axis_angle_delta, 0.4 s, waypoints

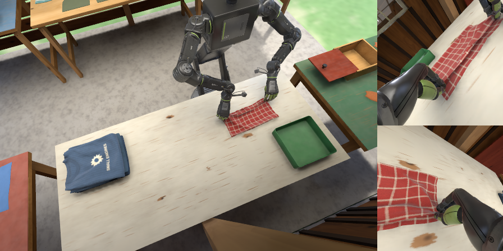R 472 -192 27, -7 6 -100, 85 -52 -9, 0, tips 16 39 125, 21 53 126, 4 49 126, -13 48 122, -28 50 109. L 453 129 25, 23 -10 -97, -89 38 -25, 0, tips 15 -42 124, 22 -49 125, 4 -50 126, -13 -48 122, -28 -50 109. Base. Camera 953 -585 1138, -42 12 -90, 36 93 -4

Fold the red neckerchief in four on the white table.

right position: -0.2 -0.1 -0.2; rotation: -0.70 -0.26 -0.67 0.6; gripper: 3.2; thumb: -0.1 -1.6 -0.1; index: 0.1 1.9 0.0; middle: 0.0 2.0 -0.1; ring: 0.0 2.0 0.0; little: 0.0 2.2 0.0
left position: -0.2 0.1 -0.1; rotation: 0.96 0.22 -0.17 0.1; gripper: 3.1; thumb: 0.0 1.9 0.1; index: -0.1 -2.1 0.0; middle: 0.0 -2.0 -0.1; ring: 0.0 -2.2 0.0; little: 0.0 -2.2 0.0
